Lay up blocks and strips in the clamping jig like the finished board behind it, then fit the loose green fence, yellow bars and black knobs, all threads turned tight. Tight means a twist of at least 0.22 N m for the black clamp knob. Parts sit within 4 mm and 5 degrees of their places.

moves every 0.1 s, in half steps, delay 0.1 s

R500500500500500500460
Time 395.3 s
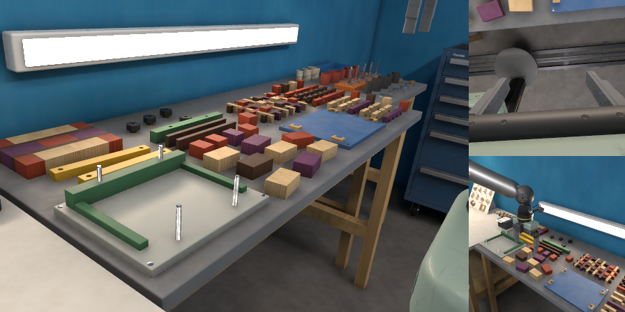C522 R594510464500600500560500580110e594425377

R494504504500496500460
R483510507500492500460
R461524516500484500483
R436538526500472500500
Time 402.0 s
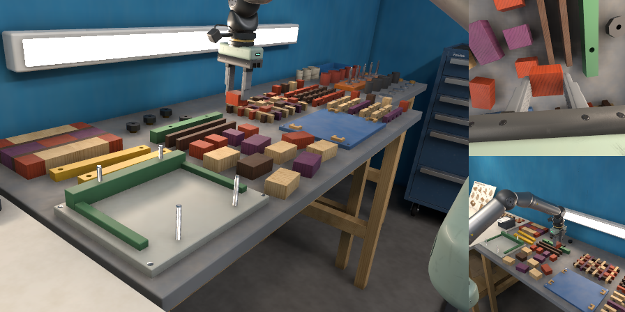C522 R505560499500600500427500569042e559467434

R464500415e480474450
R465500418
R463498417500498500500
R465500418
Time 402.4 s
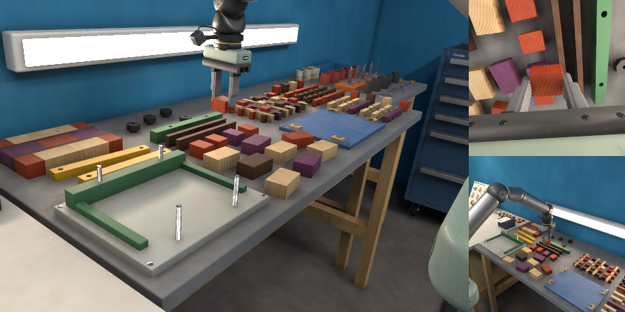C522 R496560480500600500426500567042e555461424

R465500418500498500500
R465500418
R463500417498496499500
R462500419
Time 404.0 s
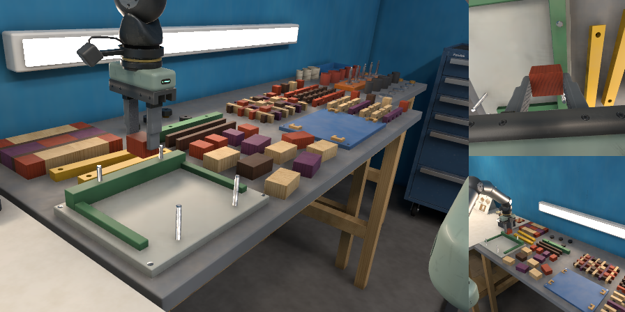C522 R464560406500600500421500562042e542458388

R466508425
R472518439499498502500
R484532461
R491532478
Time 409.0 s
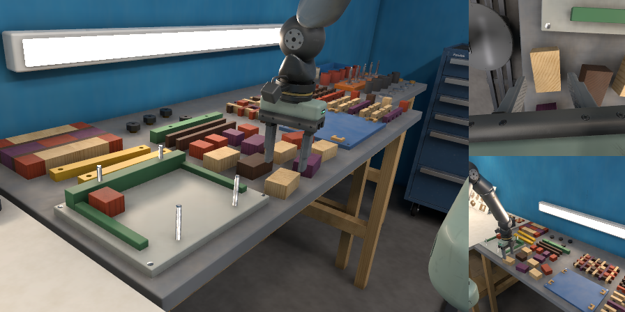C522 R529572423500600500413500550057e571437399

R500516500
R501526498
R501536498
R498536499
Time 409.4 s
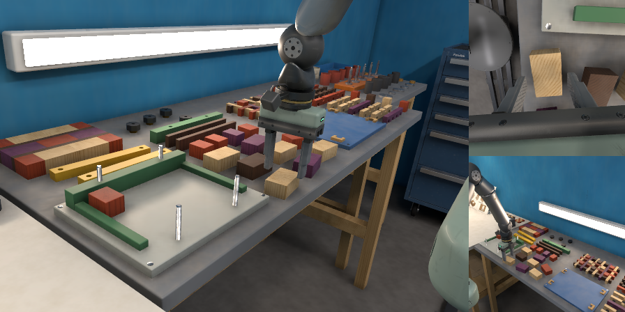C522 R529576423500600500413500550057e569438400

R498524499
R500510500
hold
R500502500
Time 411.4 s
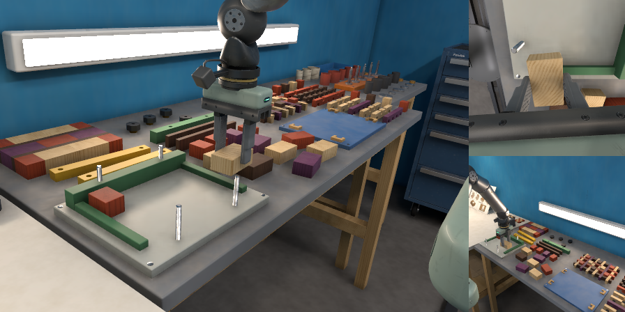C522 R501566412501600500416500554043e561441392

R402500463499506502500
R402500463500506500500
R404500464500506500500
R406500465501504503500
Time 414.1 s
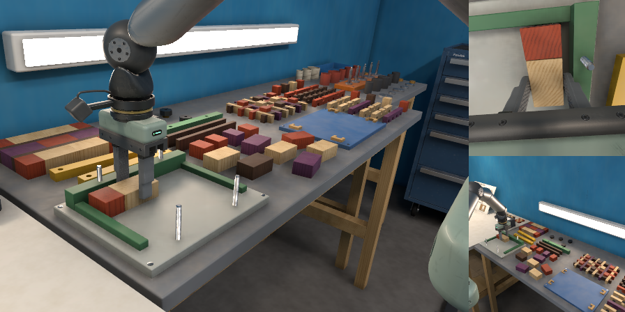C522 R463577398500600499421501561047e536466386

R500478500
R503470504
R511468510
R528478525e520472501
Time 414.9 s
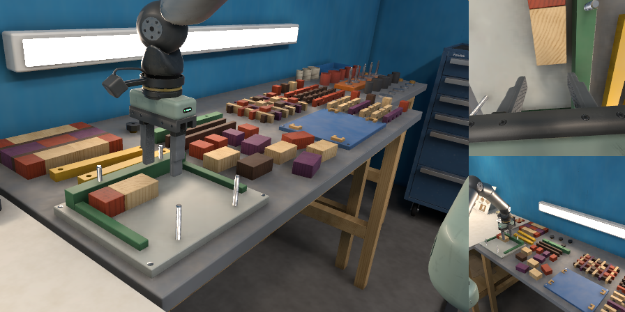C522 R475570409500600500421500561058e543457389

R573500569
R575500570
R575500570
R575500570
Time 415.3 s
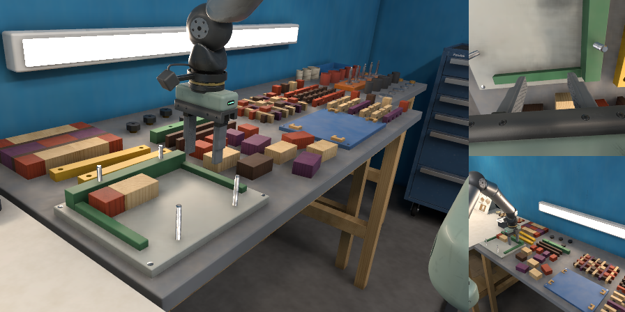C522 R492570425500600499421500561058e552450398

R573500569
R573500569501502498500
R574500572
R576500573
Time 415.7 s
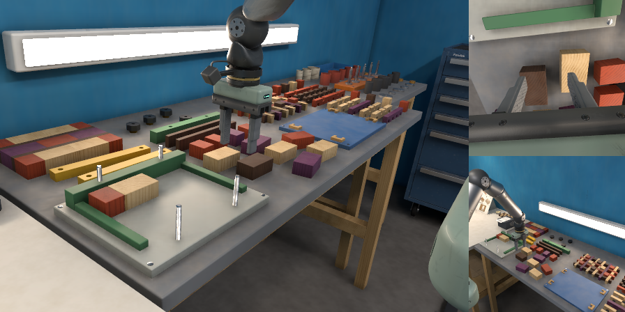C522 R506570439500600500421500562058e560446406

R575500570e532490529
R571500568
R570500566502502501500
R559502556
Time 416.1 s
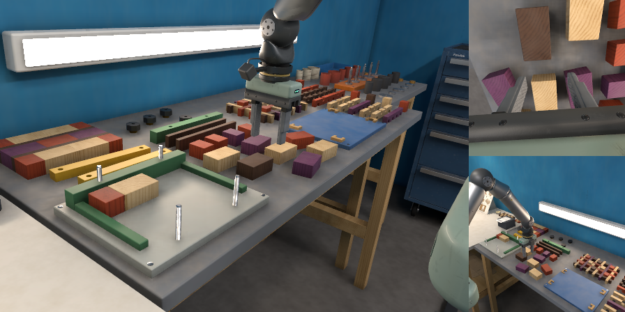C522 R525570456500600500422500562058e567444413

R539508535500500500500
R518510518
R505506507
hold
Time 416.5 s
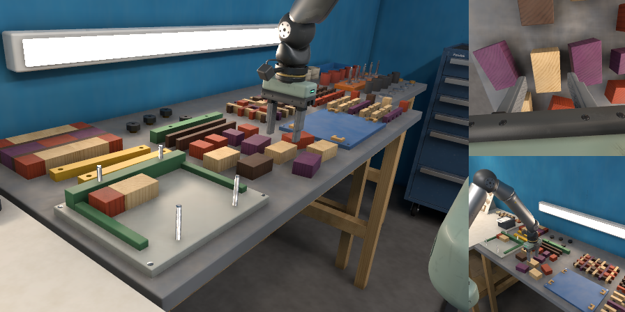C522 R532572463500600500422500562058e572444419

R500500500
hold
R500506500
R500516500
R499526497
R499536497
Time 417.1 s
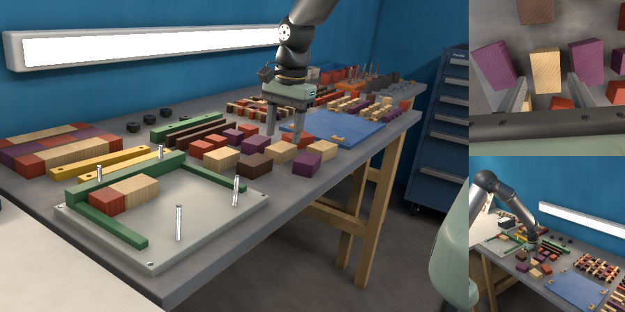C522 R532573463500600500422500562058e571445419

R500536500
R500524500
R500510500
hold
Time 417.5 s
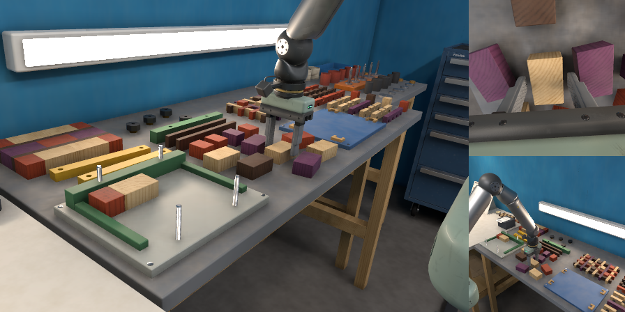C522 R532580463500600500422500563058e568449422

R500500500
hold
hold
R500500500500500500460
R500500500500500500460
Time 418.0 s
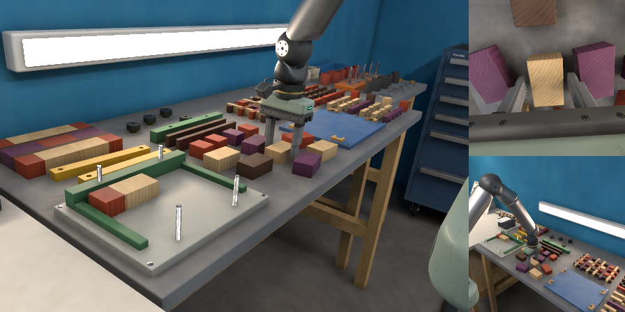C522 R532581463500600500422500562057e568449423

R500500500500500500460
R500500500500500500490
R498492499500500500490
R497480496500500500490
R486458488
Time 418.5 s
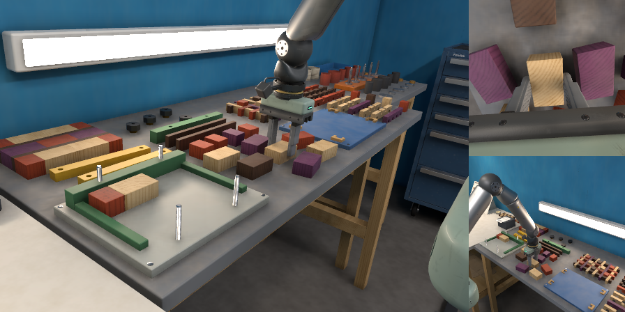C522 R532581463500600500422500562043e568449422

R469436473
R451436456
R435458441
R426478437498498499500e470498456
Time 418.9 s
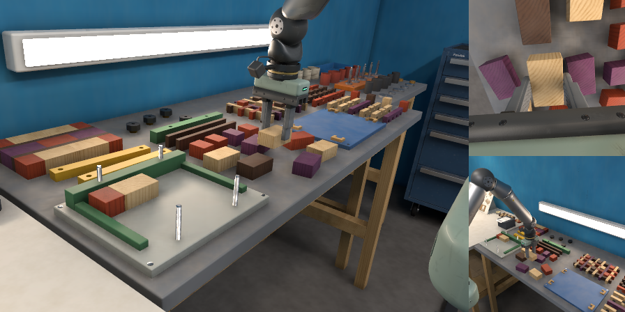C522 R526568457500600500422500563043e570443414

R424492433e463506462
R424500433
R425500434
R425500434502498501500
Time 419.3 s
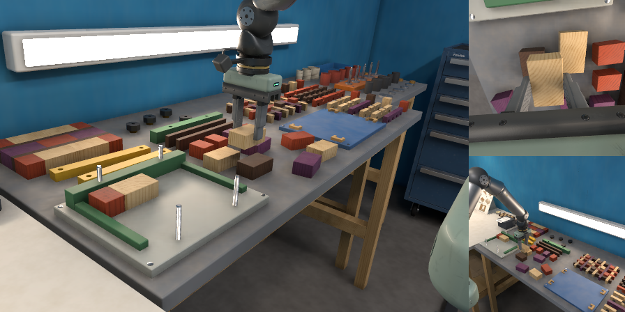C522 R509566443500600500421501562043e563444406

R425500434
R425500434
R425500434
R425500434499498502500
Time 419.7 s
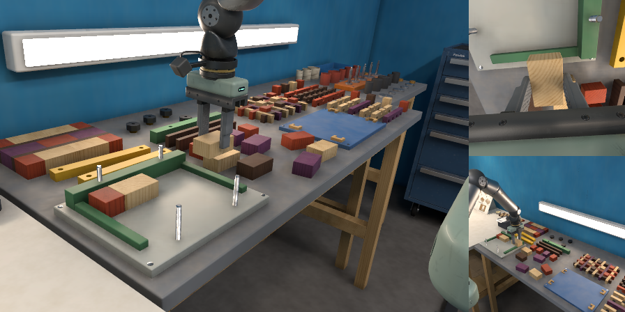C522 R492566428500600501421500561043e555448399

R429500436
R442504449
R462508468
R481508484
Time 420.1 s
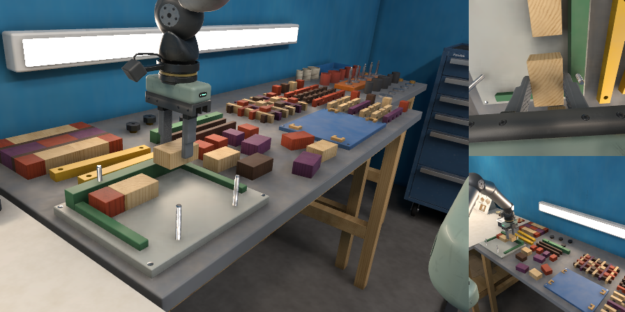C522 R477566414500600500420500560043e547453394

hold
hold
hold
R499512502
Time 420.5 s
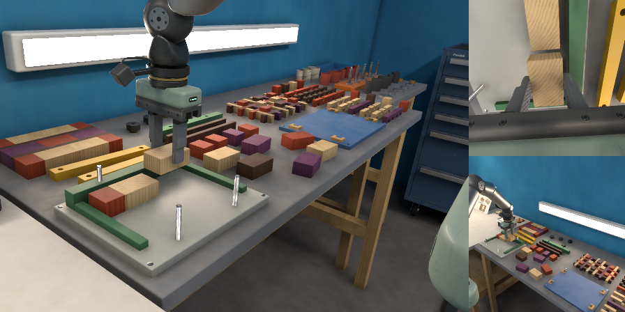C522 R475567412499600500420500560043e545455393

R497524501499500497500
R496530500
R496530498e484518497
R501530498e487514496
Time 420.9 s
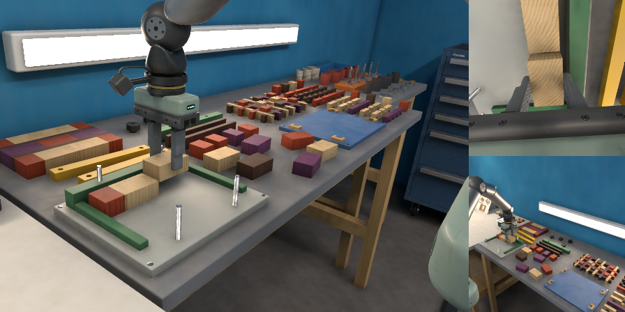C522 R474572412501600500420501560043e543458394

R501526498e491512500
R500518500e495510502
R500510500e497504501
Re498502499
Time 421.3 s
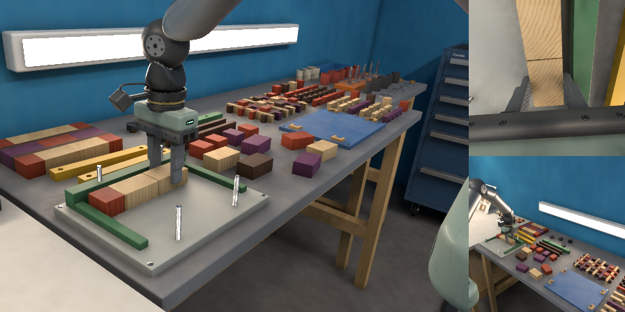C522 R474577412501600500420501561043e541461393

hold
hold
hold
R500506500500500500510
R500506500500500500504
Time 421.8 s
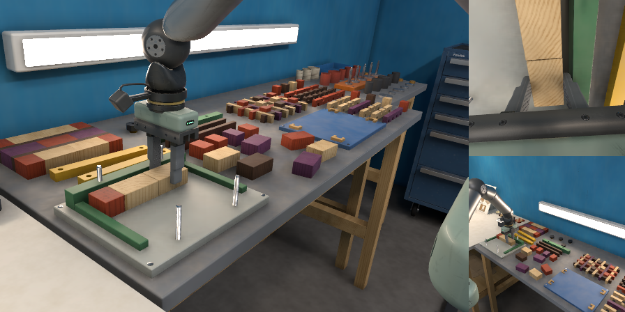C522 R474577412500600500420500560043e541460393

hold
hold
R501490498
R500476500
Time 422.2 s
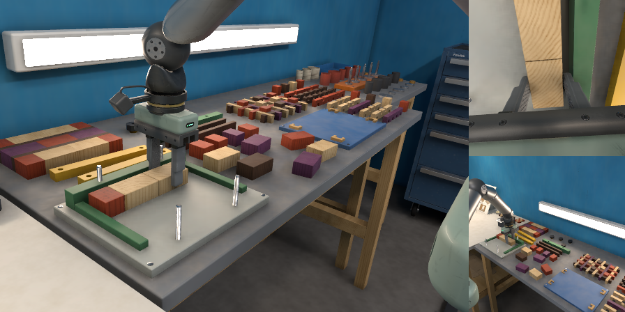C522 R474578412500600500420500561047e541461393

R502458505
R505438513
R509438536500498500500
R517458564
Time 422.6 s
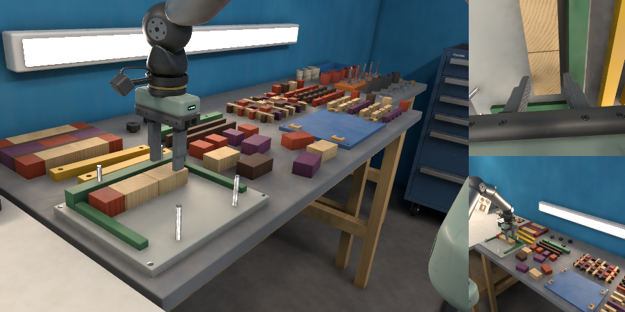C522 R475569414500600500420500560047e544456393

R525480586498498499511
R527494596
R526500597500498500500
R526502597
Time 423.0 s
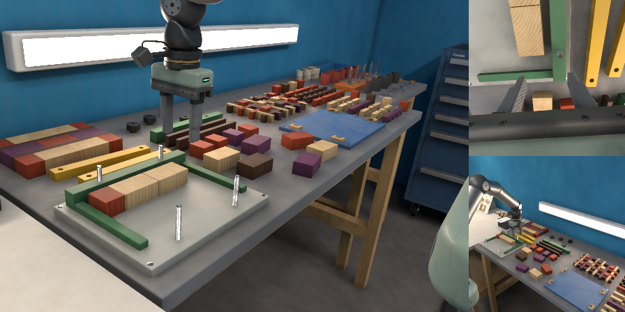C522 R479563431500600499419501559058e549454402

R527504596502498501500
R525508590
R520520572500498500500e498520532
R513536546e489526523
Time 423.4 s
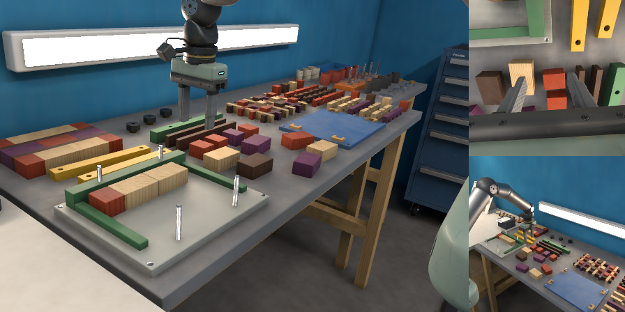C522 R485564452500600500419500558058e551457412

R506540521e489522517
R501530507
R499516502
hold
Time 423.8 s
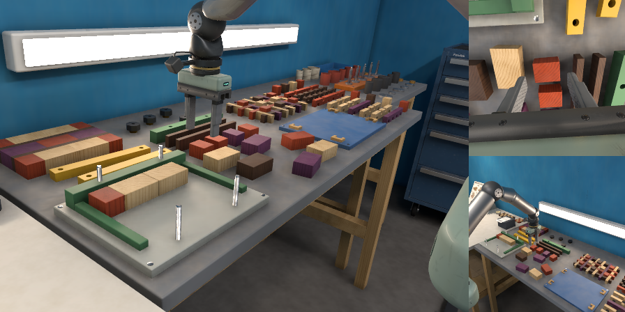C522 R487571459500600500418500557058e549462416

hold
hold
hold
R501510498
R501524498
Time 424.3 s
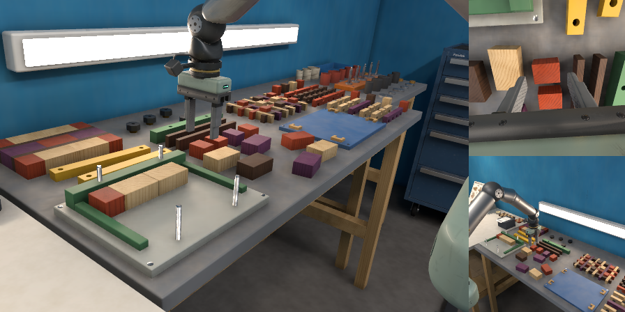C522 R487572459500600500418500557058e549462417

R500534500
R500538500
R500530500
R500518500
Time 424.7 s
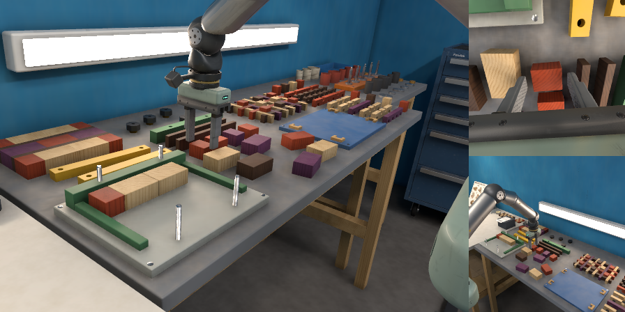C522 R487579458500600500418500557058e547465418

hold
hold
R500500500
hold
R500500500501500498460
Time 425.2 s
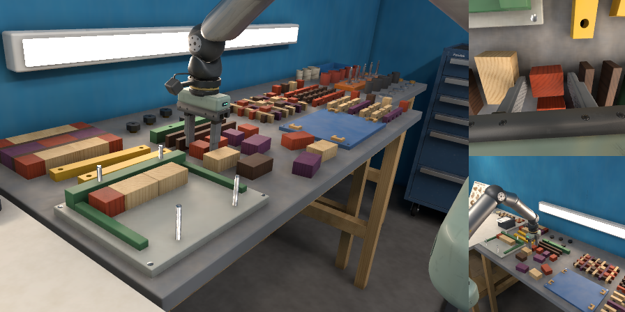C522 R487581458500600500418500557058e546467418

R500500500501500498460
R500500500500500500460
R500500500500500500490
R500498500500500500490
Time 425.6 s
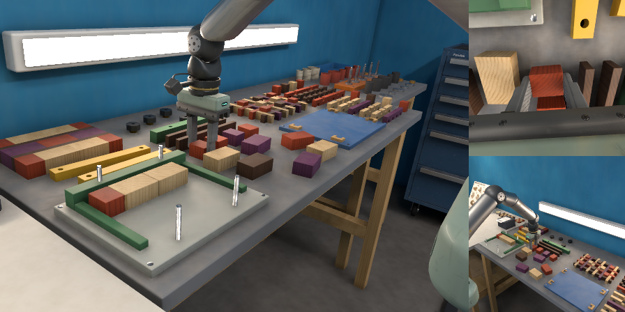C522 R487581458500600500418500557042e546467418

R499484497500500500490
R498466490
R495444464
R493430437500502500500
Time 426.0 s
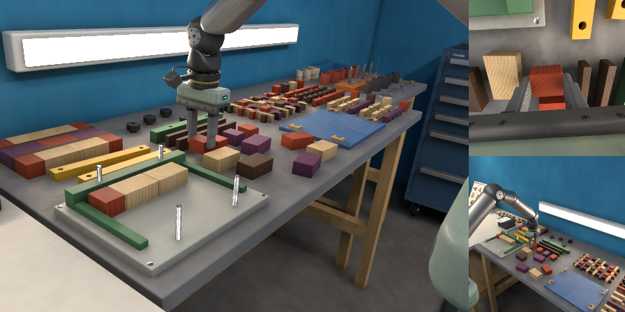C522 R487576456500600500418500558042e547465417

R492446412
R489472401500504500500
R488492398
R490498403500502500500
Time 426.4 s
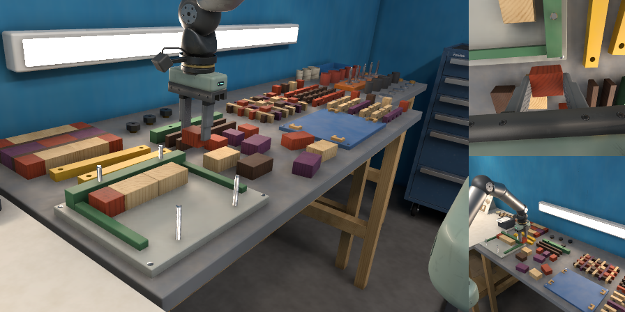C522 R484566437500600501420500559042e550454406

R491506431
R495510460498502499500
R498508481
hold
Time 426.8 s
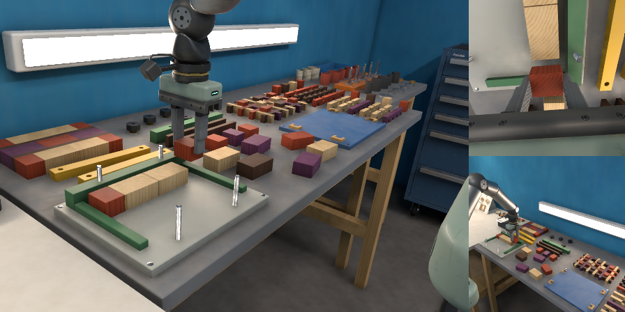C522 R483567423500600500420500560042e549452398

hold
hold
R499510502
R496522503499500502500
R497530501e486514497
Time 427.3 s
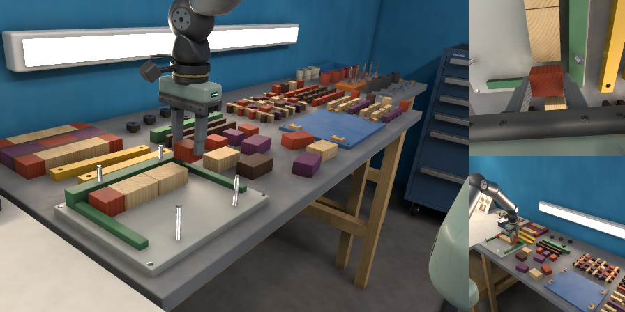C522 R483568423500600500420500560042e549453398

R499530497e485516495
R497530496502500501500e487514500
R500526500e489512504
R500516500
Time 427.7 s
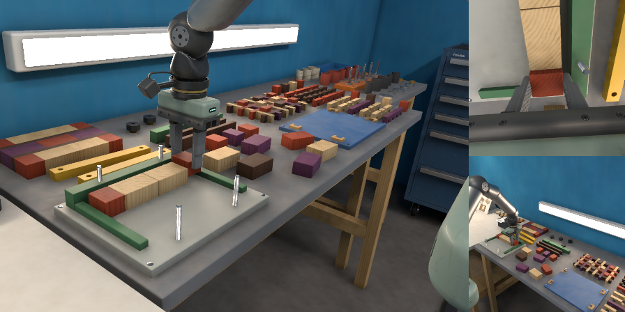C522 R482575423500600500420500560042e546456398

R500510500
hold
hold
R500502500500500500510
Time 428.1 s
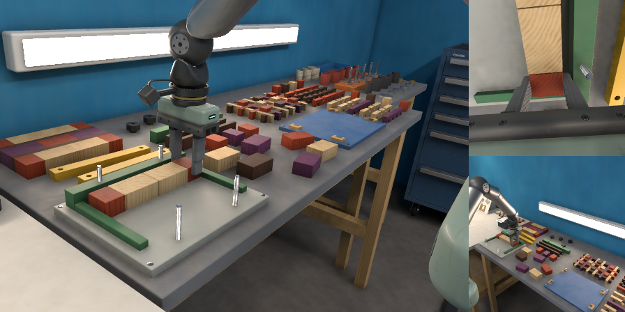C522 R482577423499600500420499560042e545457398

R500502500500500500504
hold
hold
R500492500
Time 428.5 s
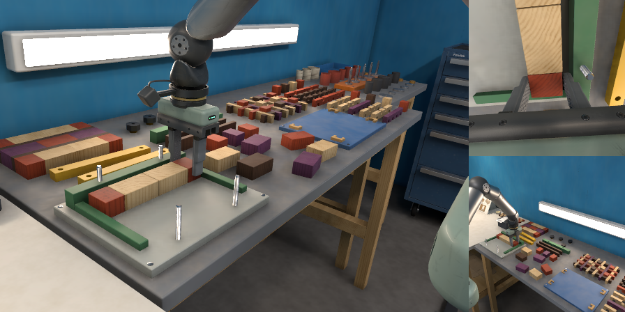C522 R482577423500600500420500560046e545457398

R500478500
R501468503
R503468508
R505478527
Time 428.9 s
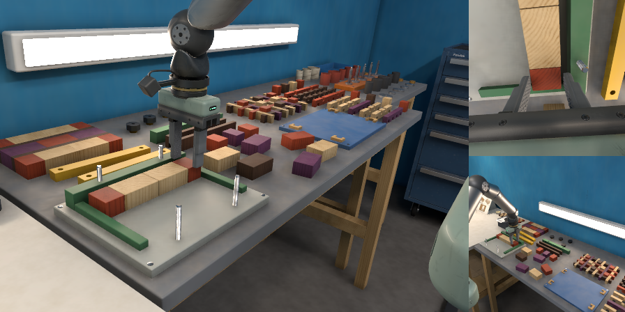C522 R482572423499600500420499560046e546455398

R509492554
R515500579500500500479
R517500593
R518500600
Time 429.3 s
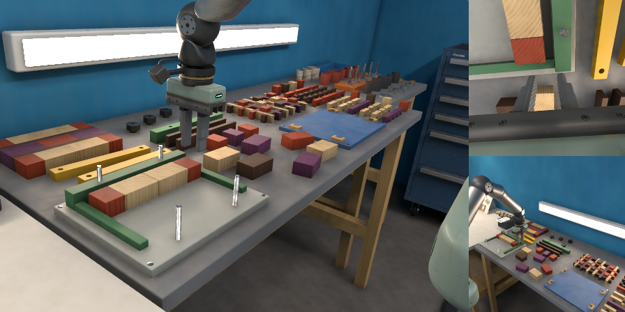C522 R485570437500600500420500561025e549455404

R519500603
R519500601
R518500600
R518500600e504532546
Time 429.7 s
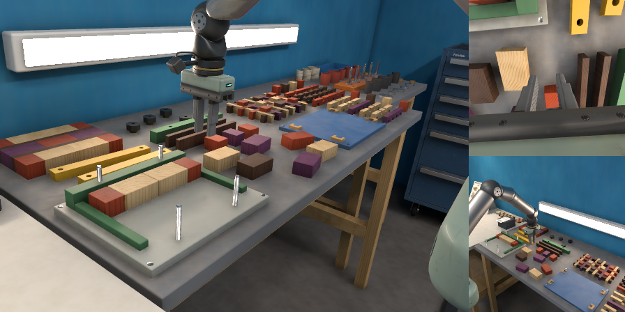C522 R489570459500600500420500560025e551460416

R519500601e502534546
R519500598
R518500596500500500500
R514504576
